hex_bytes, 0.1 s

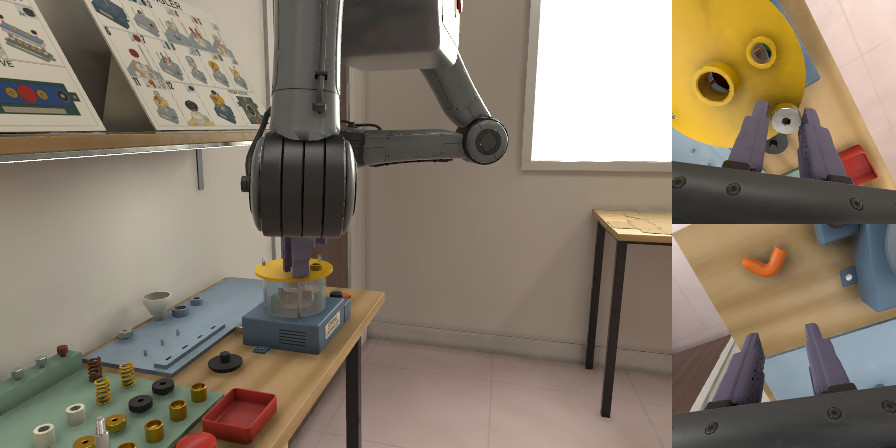R -50 241 1077, 0 100 0, -47 0 -88, 39. L -72 233 830, 0 100 0, 48 0 -88, 30. Base. Camera 383, 0 19 98, 100 1 0

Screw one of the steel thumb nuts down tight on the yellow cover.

8008008008008008009507B781A7FA800800800AE9800800800
